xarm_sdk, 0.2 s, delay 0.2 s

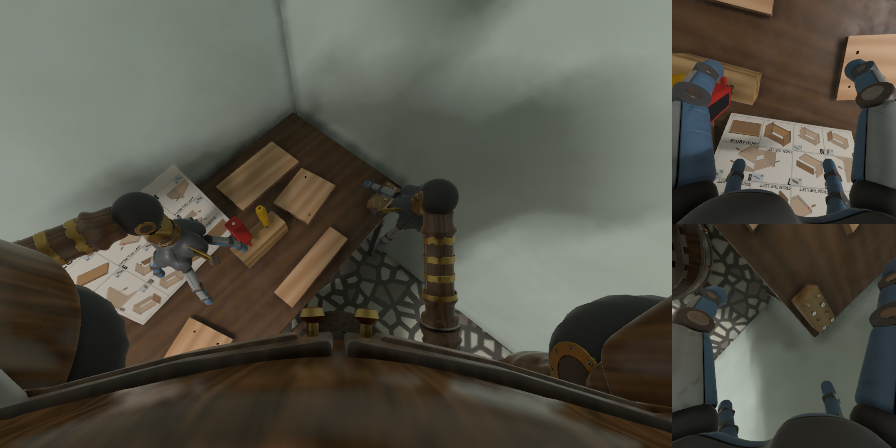R 503 -199 162, 34 3 -94, 75 -61 25, 195, tips 0 -110 179, 145 0 159, 0 109 179, -145 0 159. L 327 377 198, 0 0 -100, -94 -34 0, 195, tips 0 114 177, 113 0 177, 0 -113 177, -114 0 177. Base. Camera 94 4 949, 43 1 -91, 2 -100 0
right.set_servo_cartesian([502.8, -199.2, 162.1, 164.9, -13.5, 54.7])
right.set_gripper_position(850)
right.move_thumb(0.0, -109.6, 179.0)
right.move_index(144.9, 0.0, 158.5)
right.move_middle(0.0, 109.4, 179.0)
right.move_ring(-144.9, 0.0, 158.6)
left.set_servo_cartesian([327.0, 377.2, 198.3, -180.0, 0.1, -69.9])
left.set_gripper_position(850)
left.move_thumb(0.0, 113.6, 177.1)
left.move_index(113.1, 0.0, 177.4)
left.move_middle(0.1, -113.3, 176.9)
left.move_ring(-113.6, 0.0, 177.0)
base.move(0.0, 0.0, 0.0)

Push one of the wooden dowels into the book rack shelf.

right.set_servo_cartesian([517.1, -191.7, 147.5, 164.9, -10.0, 61.8])
right.set_gripper_position(746)
right.move_thumb(0.0, -95.1, 179.1)
right.move_index(145.8, 0.0, 157.7)
right.move_middle(0.0, 94.7, 179.3)
right.move_ring(-145.8, 0.0, 157.7)
left.set_servo_cartesian([355.6, 361.3, 205.8, -179.9, 1.6, -70.9])
left.move_thumb(0.0, 131.6, 163.5)
left.move_index(131.9, 0.0, 164.2)
left.move_middle(0.1, -131.2, 164.7)
left.move_ring(-131.1, 0.0, 164.7)
